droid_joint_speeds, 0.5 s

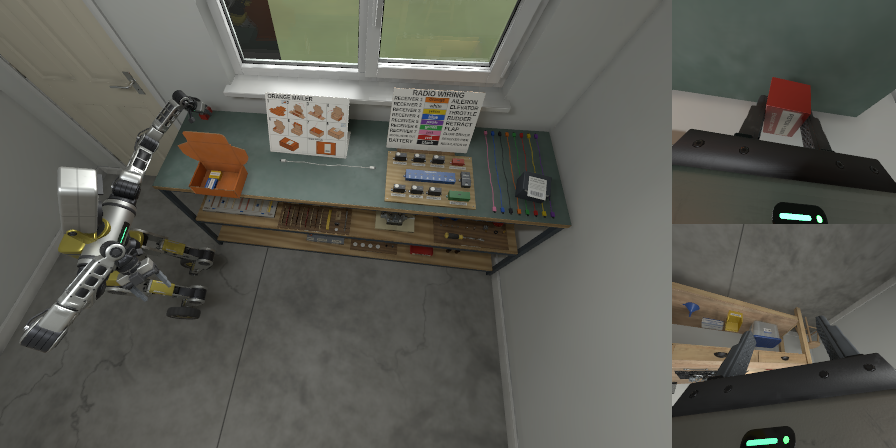R joints 152 43 -113 119 -70 107 -63, 355 -243 204, 30 -44 -85, 82 58 -1, 80. L joints 144 98 -110 61 -130 92 -146, 249 802 71, 9 46 -88, -98 20 1, 41. Torso joints 270. Base. Camera 1075 -474 1233, -5 44 -90, 100 2 -5

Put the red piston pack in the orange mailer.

[0.00, 0.00, 0.00, 0.00, 0.00, 0.00, 0.00, 0.27, 0.00, -0.07, 0.44, 0.61, -0.07, 0.36, -0.03, 0.65, 0.000, 0.000, 0.000, 0.000]
